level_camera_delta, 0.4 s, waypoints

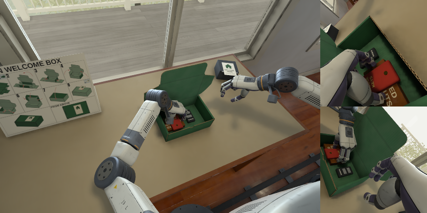R 357 576 499, -18 98 9, -86 -20 47, 34, tips 15 22 124, 24 71 125, 6 71 125, -10 40 66, -21 39 60. L 138 735 462, 0 100 0, -93 0 -36, 66, tips 15 -8 124, 24 -87 125, 6 -91 125, -10 -41 65, -22 -39 58. Base. Camera 775, 7 80 59, 100 -9 0

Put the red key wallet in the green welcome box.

R500500500500500500499t500500500i500500500m500500500r500500500l500500500 L500442500500500500499t500503500i500500500m500504500r500500501l500500502 B500500500
